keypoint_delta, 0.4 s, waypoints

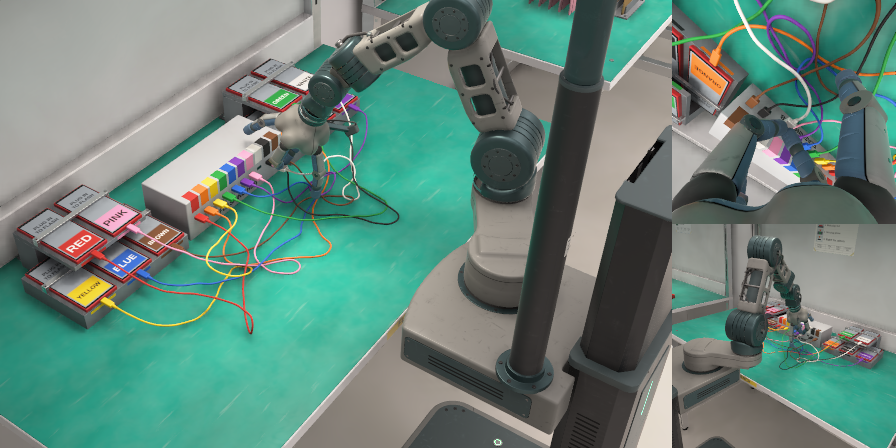R -111 1106 1517, -39 88 28, -57 0 -82, 0, tips 0 -7 157, 95 0 157, 0 9 157, -95 0 157. Base. Camera 1201, 0 64 77, 100 0 0

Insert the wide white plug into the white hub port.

R498524501502502499502502499t500514491i502500499m500477485r499500499 B500500500
